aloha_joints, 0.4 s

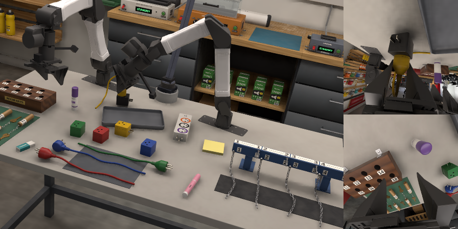R joints 0 20 81 75 87 2, 398 -291 122, 9 4 -100, 4 100 5, 75. L joints 66 10 113 16 70 -22, 196 -109 71, -6 -70 -71, 100 -9 0, 35. Camera 1614 781 819, -81 -37 -45, -47 87 13
[1.151, 0.179, 1.977, 0.279, 1.223, -0.381, 0.46, 0.001, 0.343, 1.407, 1.306, 1.527, 0.040, 1.00]

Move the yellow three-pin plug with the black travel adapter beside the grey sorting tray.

[1.152, 0.189, 1.972, 0.278, 1.223, -0.386, 0.33, 0.001, 0.343, 1.407, 1.306, 1.527, 0.040, 1.00]
